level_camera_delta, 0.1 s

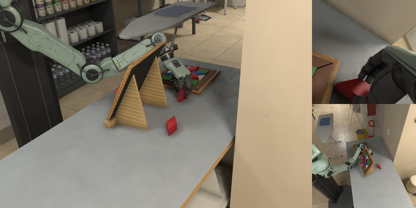R 85 713 1384, 0 100 0, 67 0 -74, 36, tips 20 27 149, 31 83 150, 9 82 150, -14 48 76. Base. Camera 755, -3 49 87, 100 5 0

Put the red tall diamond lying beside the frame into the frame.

R500476502500499500485t501511498i500494498m499494498r500500497 B500500500
